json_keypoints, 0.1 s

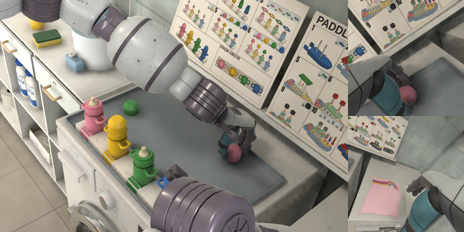R 771 -378 302, 0 0 -100, 100 0 0, 119, tips 21 -14 152, 30 130 154, 6 130 154. L 962 125 38, 1 1 -100, -91 -42 -1, 36, tips 21 -30 153, 34 -86 154, 8 -86 154. Camera 531 -653 912, 23 71 -66, 96 -26 6
{"right": {"points": [770.5, -378.7, 422.0, 701.5, -378.5, 301.7, 840.5, -378.4, 302.2], "thumb": [21.3, -13.6, 151.9], "index": [29.9, 129.6, 153.6], "middle": [5.7, 130.3, 154.5]}, "left": {"points": [960.5, 123.6, 157.5, 936.6, 112.8, 37.2, 987.0, 136.2, 37.9], "thumb": [21.4, -30.0, 152.6], "index": [34.0, -85.9, 154.3], "middle": [8.4, -86.0, 153.8]}}

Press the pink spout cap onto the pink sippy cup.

{"right": {"points": [769.0, -378.1, 423.5, 700.1, -378.0, 303.2, 839.1, -377.9, 303.9], "index": [30.0, 129.5, 153.6], "middle": [5.7, 130.2, 154.5]}, "left": {"points": [925.9, 142.0, 179.9, 907.5, 133.0, 60.0, 943.8, 149.3, 59.8], "thumb": [24.4, -62.9, 142.1], "index": [31.9, -69.0, 149.6], "middle": [8.4, -69.2, 148.0]}}
